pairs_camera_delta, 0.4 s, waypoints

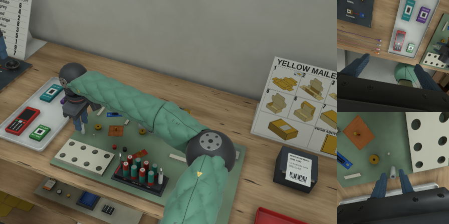R -306 42 1129, -7 72 69, -35 63 -70, 30. L -555 -191 981, -7 72 69, 94 27 -19, 110. Camera 1689, 7 -72 -69

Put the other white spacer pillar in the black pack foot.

R: position x=+0 y=+0 z=+0 rotation rx=+0.1 ry=+0.1 rz=-0.1 grip=-30 | L: position x=+0 y=+0 z=+0
